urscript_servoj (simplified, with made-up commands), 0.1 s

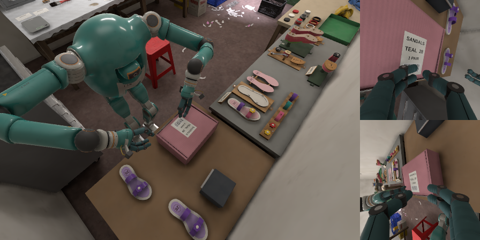R joints 98 97 -76 113 -45 39 -60, 518 -201 985, 30 71 -63, -5 -65 -76, 29, tips 0 -24 145, 12 23 147, -12 23 146. L joints 78 52 -40 113 -103 69 -7, 511 13 925, 23 -60 -76, 14 -75 64, 10, tips 0 14 145, 12 -13 147, -12 -14 147. Torso joints 410. Base. Camera 803 -327 1627, -34 38 -86, 73 68 1
right: servoj([1.7079, 1.6864, -1.3324, 1.9681, -0.7806, 0.6822, -1.0413])
right: rq_move(196)
right: set_thumb([0.000, -0.024, 0.145])
right: set_index([0.012, 0.023, 0.147])
right: set_middle([-0.012, 0.023, 0.146])
left: servoj([1.3542, 0.9063, -0.7058, 1.9760, -1.7934, 1.2125, -0.1230])
left: rq_move(235)
left: set_thumb([0.000, 0.014, 0.145])
left: set_index([0.012, -0.013, 0.147])
left: set_middle([-0.012, -0.014, 0.147])
set_torso([0.410])
set_base([0.000, 0.000, 0.0000])

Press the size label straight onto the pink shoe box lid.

right: set_thumb([0.000, -0.023, 0.145])
right: set_middle([-0.012, 0.022, 0.146])
left: servoj([1.2799, 1.0392, -0.6060, 2.0285, -1.7048, 1.1832, -0.1770])
left: rq_move(222)
left: set_thumb([0.000, 0.017, 0.145])
left: set_index([0.012, -0.017, 0.147])
left: set_middle([-0.012, -0.015, 0.146])
